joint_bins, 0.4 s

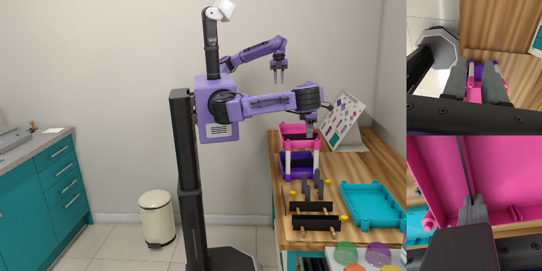R joints 99 24 79 98 -53 -98 -68, 474 -34 1031, 0 0 -100, 18 98 0, 2. L joints 134 72 69 106 -21 -136 -21, 440 360 1219, 0 0 -100, 96 -28 0, 25. Torso joints 836. Base. Camera -27 -1362 1550, 0 94 -33, 100 -4 -9

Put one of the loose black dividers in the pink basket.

128 128 128 127 129 128 129 49 128 128 128 128 128 128 128 67 128 128 128 128
